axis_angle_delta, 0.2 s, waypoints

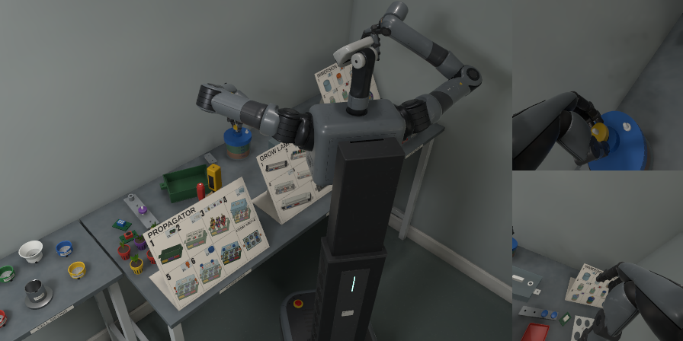R 551 -210 519, 1 0 -100, 97 26 1, 70, tips 17 -13 122, 29 104 124, 6 44 75, -13 40 66. L 619 347 156, 0 1 -100, -97 -24 0, 28, tips 17 -23 123, 25 -67 125, 6 -67 124, -14 -43 56. Base. Camera -1166 468 1366, 77 -9 -64, -13 -99 -1

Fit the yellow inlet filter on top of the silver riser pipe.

right position: 0.1 0.0 0.0; rotation: -0.15 0.03 0.99 0.4; gripper: 7.0; thumb: 0.1 0.0 0.0; index: 0.0 0.2 0.0; middle: 0.0 0.0 0.0; ring: 0.0 0.0 0.0
left position: 0.0 0.0 -0.1; gripper: 3.4; thumb: 0.0 0.3 0.0; index: 0.0 -0.3 0.0; middle: 0.0 -0.3 0.0; ring: 0.0 0.0 0.0
base: 0.0 0.0 0.0
